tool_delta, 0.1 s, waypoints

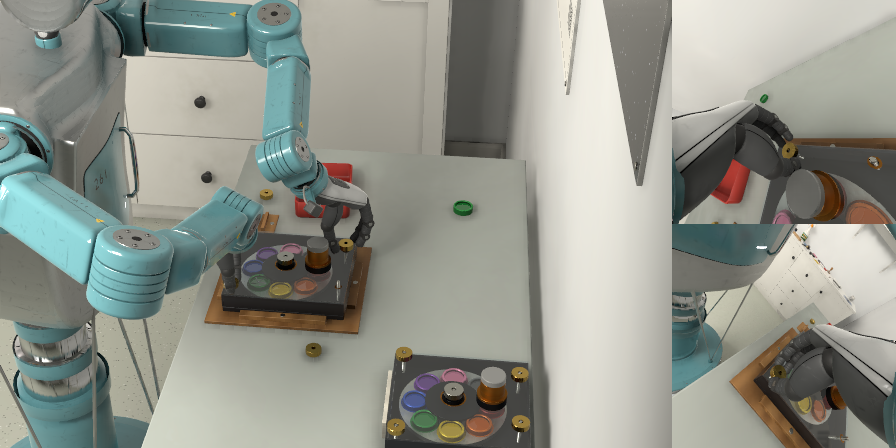R -176 1090 1421, 0 100 -1, -8 1 100, 16, tips 16 32 123, 23 63 124, 6 63 124. L 8 1088 1525, 0 100 0, -83 0 -55, 28, tips 15 -26 124, 24 -68 125, 7 -68 126. Base. Camera 1150, 0 57 82, 100 1 0

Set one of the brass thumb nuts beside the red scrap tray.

R500502498500500452485t500512496i499495499m500495498 L499500501499499547501t500500500i500500500m500500500 B500500500
